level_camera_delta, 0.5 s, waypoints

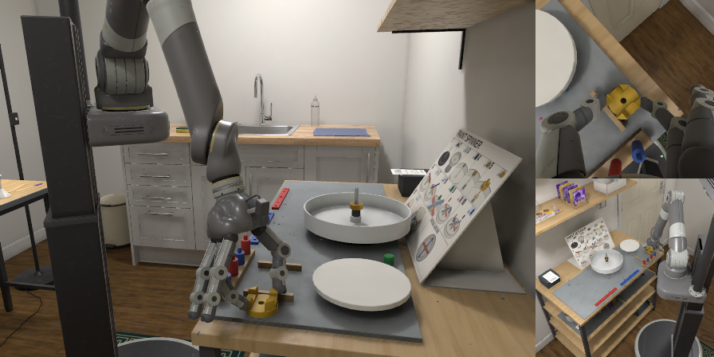R -23 372 639, 27 90 -33, -83 5 -56, 55, tips 0 -43 176, 30 110 168, 0 35 178, -30 111 168. Base. Camera 416, 0 25 97, 100 2 0

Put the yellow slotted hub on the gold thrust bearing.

R508466515500500501485t500511498i500494503m500487497r500486508 B500500500
